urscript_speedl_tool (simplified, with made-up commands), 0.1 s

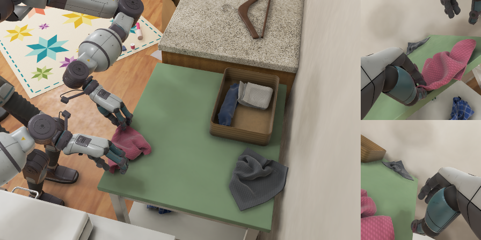R -223 975 638, 42 90 -11, 86 -44 -26, 55, tips 21 21 153, 30 96 154, 6 96 154. L -234 1044 872, 30 94 -15, -85 34 41, 0, tips 21 -48 152, 29 -70 155, 6 -67 153. Camera 1079, 0 76 65, 100 1 0

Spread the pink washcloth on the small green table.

right: speedl(in_tool([0.000, 0.000, 0.000, 0.00, 0.00, 0.00]), a=5)
right: rq_move(138)
right: set_thumb([0.000, 0.000, 0.000])
right: set_index([0.000, 0.000, 0.000])
right: set_middle([0.000, 0.000, 0.000])
left: speedl(in_tool([-0.004, -0.053, -0.053, 0.00, 0.03, 0.09]), a=5)
left: rq_move(255)
left: set_thumb([0.000, 0.000, 0.000])
left: set_index([0.000, 0.000, 0.000])
left: set_middle([0.000, 0.000, 0.000])
